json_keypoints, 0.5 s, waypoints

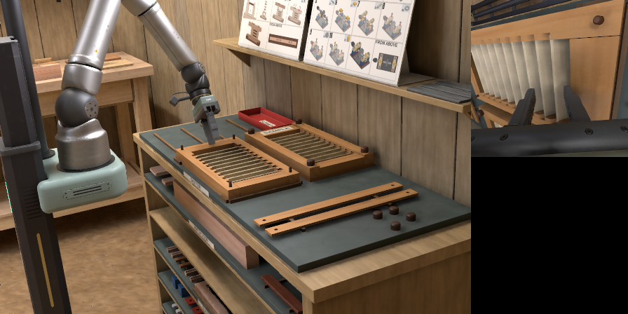R 431 -12 87, 0 -54 -84, 0 84 -54, 40. Base. Camera -215 -1687 640, 37 87 -33, 91 -42 -8
{"arm": {"points": [431.1, 53.3, 187.7, 431.4, -37.1, 103.3, 431.3, 13.5, 70.6]}, "base": [0.0, 0.0, 0.000]}

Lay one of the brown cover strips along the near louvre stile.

{"arm": {"points": [527.3, -15.5, 233.0, 527.6, -45.9, 113.1, 527.6, 14.3, 112.9]}}
